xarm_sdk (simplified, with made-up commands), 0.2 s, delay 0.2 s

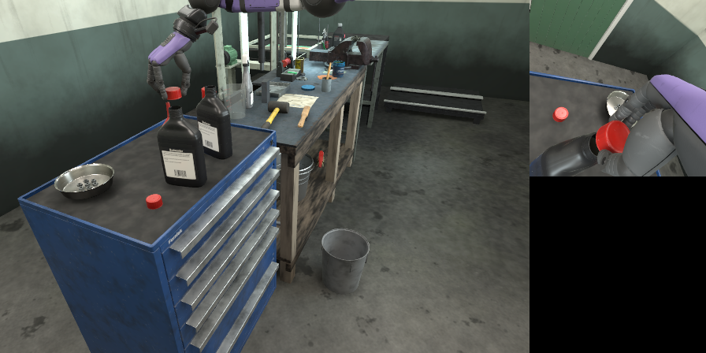R 662 47 1225, -1 0 -100, 60 80 0, 32, tips 15 20 122, 21 68 123, 4 68 123, -12 61 120, -28 63 108. Base. Camera 100 704 1482, 37 -77 -52, -91 -42 -2
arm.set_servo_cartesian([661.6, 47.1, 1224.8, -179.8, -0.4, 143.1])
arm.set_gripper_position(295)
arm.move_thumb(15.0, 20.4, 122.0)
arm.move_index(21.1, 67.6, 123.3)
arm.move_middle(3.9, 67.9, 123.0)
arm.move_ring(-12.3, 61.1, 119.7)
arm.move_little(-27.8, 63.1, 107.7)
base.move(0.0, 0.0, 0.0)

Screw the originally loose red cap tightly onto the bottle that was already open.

arm.set_servo_cartesian([661.1, 47.1, 1205.6, -179.8, -0.3, 143.1])
arm.set_gripper_position(159)
arm.move_thumb(16.1, 36.7, 118.1)
arm.move_index(20.3, 57.8, 121.3)
arm.move_middle(4.1, 62.1, 121.5)
arm.move_ring(-12.3, 61.5, 119.8)
arm.move_little(-27.8, 63.5, 107.8)
base.move(0.0, -0.1, 0.0)
